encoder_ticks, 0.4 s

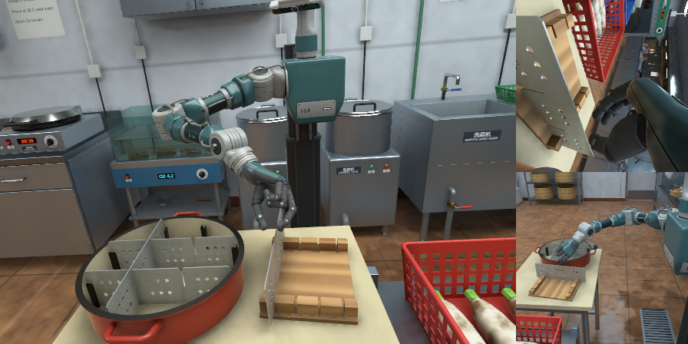R joints 64 62 -71 104 74 -32 -57, 628 -185 135, 73 -10 -68, 14 99 0, 18, tips 15 30 124, 24 64 125, 7 63 125, -10 40 66, -22 39 60. Torso joints 660. Camera 1218 -208 495, -93 0 -37, 3 100 -8
2776,2755,1244,3231,2886,1686,1403,18,15,30,124,24,64,125,7,63,125,-10,40,66,-22,39,60,660

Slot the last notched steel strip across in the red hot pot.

2753,2733,1237,3211,2856,1709,1411,18,15,30,124,24,64,125,7,63,125,-10,40,66,-22,39,60,660
